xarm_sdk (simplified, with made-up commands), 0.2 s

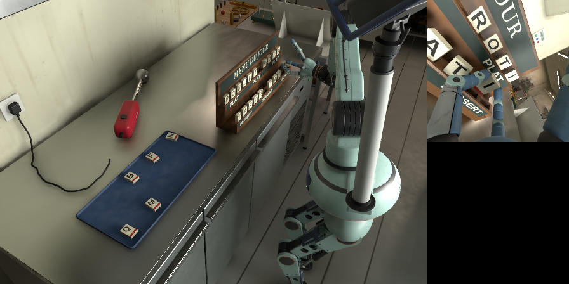R 259 -540 118, 95 -31 0, -27 -82 50, 92, tips 0 -25 146, 98 57 126, -22 13 147. Base. Camera 122 1044 971, 23 -71 -66, -95 -30 -1
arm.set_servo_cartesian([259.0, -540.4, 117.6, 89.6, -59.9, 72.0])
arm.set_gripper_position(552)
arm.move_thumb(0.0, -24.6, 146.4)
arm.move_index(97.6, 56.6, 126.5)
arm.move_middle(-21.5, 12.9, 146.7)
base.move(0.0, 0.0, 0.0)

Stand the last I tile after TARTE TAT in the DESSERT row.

arm.set_servo_cartesian([259.6, -541.0, 113.6, 89.6, -59.9, 73.0])
arm.set_gripper_position(464)
arm.move_thumb(0.0, -18.0, 143.6)
arm.move_index(97.4, 56.2, 126.0)
arm.move_middle(-15.5, 4.3, 143.1)
